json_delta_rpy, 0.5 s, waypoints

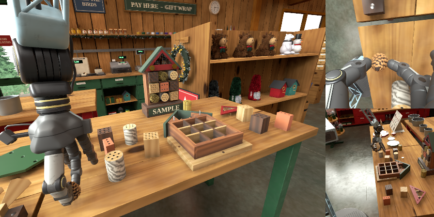R 665 397 51, -14 9 -99, 84 -52 -16, 31, tips 0 -28 176, 30 107 170, 0 26 178, -30 109 169. Base. Camera 317 434 325, 66 -67 -33, -72 -69 -5

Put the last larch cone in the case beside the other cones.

{"arm": {"position": {"x": 4.1, "y": -49.7, "z": 93.2}, "rotation": {"roll": -1.2, "pitch": -1.7, "yaw": 0.5}, "grip": 0.10, "thumb": {"thumb_x": 0.0, "thumb_y": 9.4, "thumb_z": -2.6}, "index": {"index_x": 0.0, "index_y": -10.3, "index_z": 5.3}, "middle": {"middle_x": 0.0, "middle_y": -14.7, "middle_z": -4.6}, "ring": {"ring_x": 0.0, "ring_y": -6.9, "ring_z": 3.9}}}
